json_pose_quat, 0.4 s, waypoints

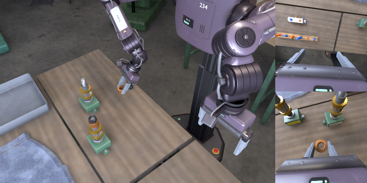R 420 -181 122, 53 -10 -84, -20 -98 -1, 41. L 475 410 447, 0 0 -100, 0 -100 0, 110. Base. Camera 847 573 993, -40 -57 -72, -79 61 -4
{"right": {"position": [0.420, -0.181, 0.122], "rotation": [0.025, 0.954, -0.098, 0.282], "gripper": 0.041}, "left": {"position": [0.475, 0.410, 0.447], "rotation": [0.001, 1.000, 0.000, -0.001], "gripper": 0.110}, "base": [0.000, 0.000, 0.000]}

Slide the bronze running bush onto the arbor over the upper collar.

{"right": {"position": [0.514, -0.257, 0.221], "rotation": [0.027, 0.954, -0.098, 0.283], "gripper": 0.028}}
